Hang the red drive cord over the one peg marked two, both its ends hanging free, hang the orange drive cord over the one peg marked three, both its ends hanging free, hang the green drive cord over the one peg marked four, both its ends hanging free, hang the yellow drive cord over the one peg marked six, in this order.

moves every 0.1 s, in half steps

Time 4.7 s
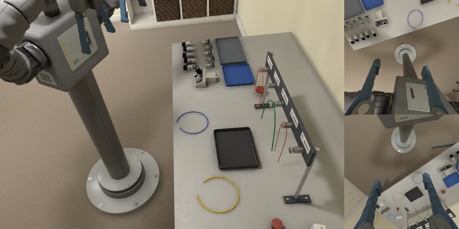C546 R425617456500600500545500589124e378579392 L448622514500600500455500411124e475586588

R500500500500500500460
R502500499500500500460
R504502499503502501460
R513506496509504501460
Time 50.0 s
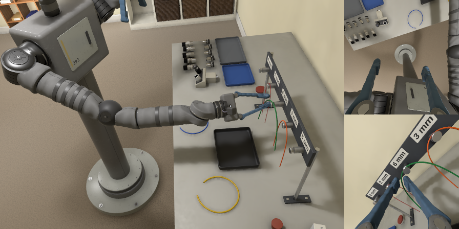C546 R569678433599500516512567426012e421675429 L448622514500600500455500411124e475586588

R500500500500500500488
hold
hold
hold
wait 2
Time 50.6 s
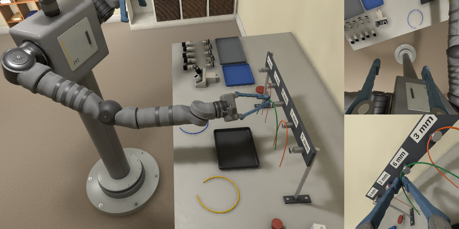C546 R569678433599500516512567426003e421675429 L448622514500600500455500411124e475586588

hold
hold
hold
hold
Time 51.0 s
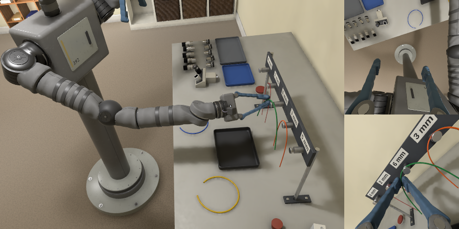C546 R569678433599500516512567426003e421675429 L448622514500600500455500411124e475586588

hold
hold
R500498500500502500500
R503494503500506500500
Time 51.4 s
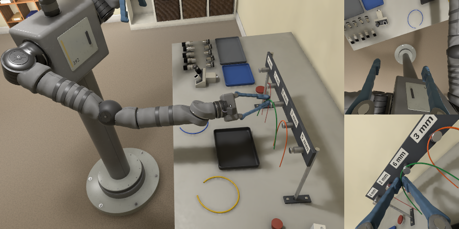C546 R569678433599500515511567426003e421675429 L448622514500600500455500411124e475586588

R506482511500508500500e501478477
R504482511500510500500e502458453
R498486507501512497500e501440437
R490490507501512497500e500432433
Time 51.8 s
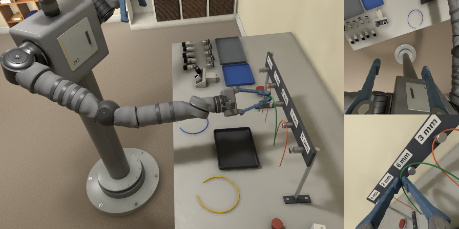C546 R570675435600499510508567426003e422671424 L448622514500600500455500411124e475586588

R480500510500514500500e498436440
R475504521499516503500e496454453
R469510533499514504500
R467508555499510504500
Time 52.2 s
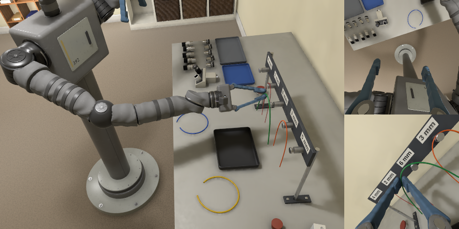C546 R566675438600499502502567426003e421663416 L448622514500600500455500411124e475586588

R467506574
R471500593
R477500606
R483498619
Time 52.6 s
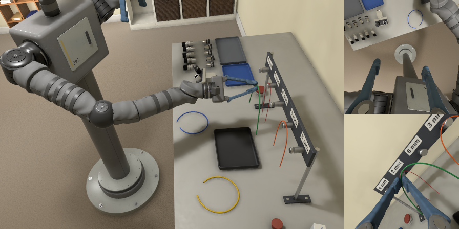C546 R562675452600500501501567425003e421663416 L448622514500600500455500411124e475586588

R490496625
R498496626e529504571
R508496623e532500580
R521496611e535494590
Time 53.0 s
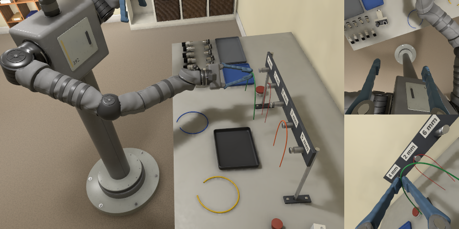C546 R561675471600500501501567425003e425664426 L448622514500600500455500411124e475586588

R530498595
R538498574
R543498556
R543498535
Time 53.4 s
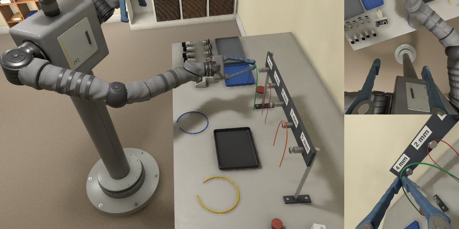C546 R567674483600500501501567426003e430663440 L448622514500600500455500411124e475586588

R540500519
R530500509
R520500502
R511500501
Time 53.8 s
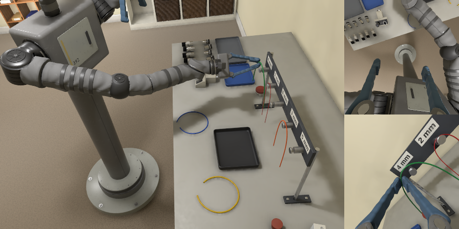C546 R572674485600500501501567426003e432661449 L448622514500600500455500411124e475586588

hold
R502500499
hold
hold
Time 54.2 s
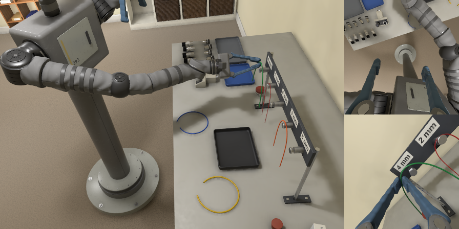C546 R572674485600500501501567425003e432660451 L448622514500600500455500411124e475586588

hold
hold
hold
hold
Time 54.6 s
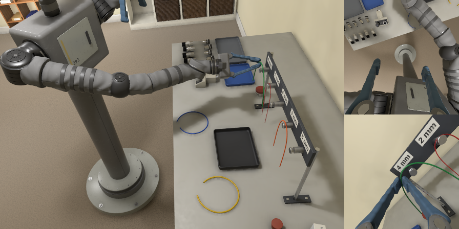C546 R572674485600500501501567425003e432660451 L448622514500600500455500411124e475586588

hold
hold
hold
hold
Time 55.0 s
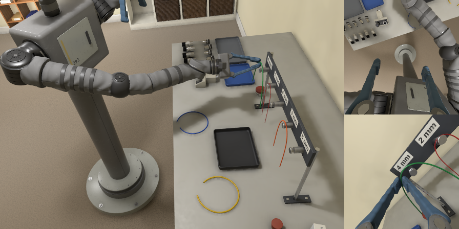C546 R572674485600500501501567425003e432660450 L448622514500600500455500411124e475586588

hold
hold
hold
hold
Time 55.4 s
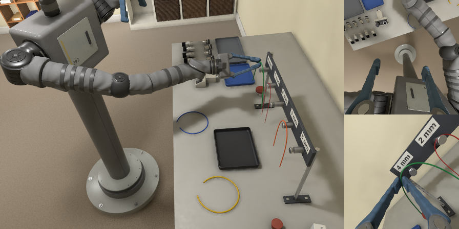C546 R572674485600500501501567426003e432660450 L448622514500600500455500411124e475586588

hold
hold
hold
hold
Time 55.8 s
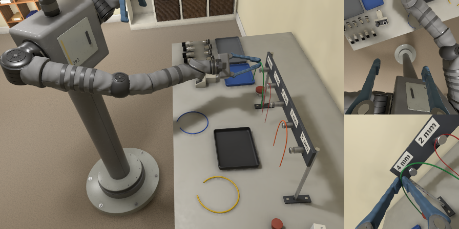C546 R572674485600500501501567426003e432660450 L448622514500600500455500411124e475586588

hold
hold
hold
hold
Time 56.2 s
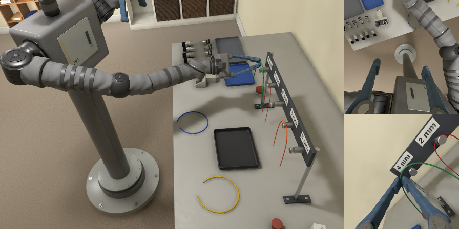C546 R572674485600500501501567426003e432660450 L448622514500600500455500411124e475586588

hold
hold
hold
hold
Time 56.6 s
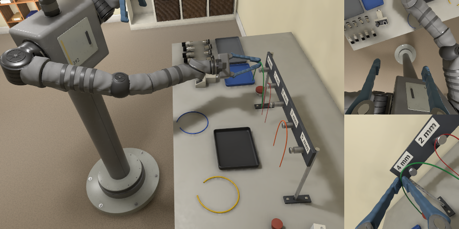C546 R572674485600500501501567426003e432660450 L448622514500600500455500411124e475586588

hold
hold
hold
hold
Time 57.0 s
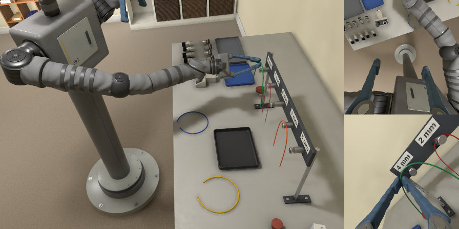C546 R572674485600500501501567426003e432660450 L448622514500600500455500411124e475586588

R500502500
R501504497
R501512496
R502518493496498501500
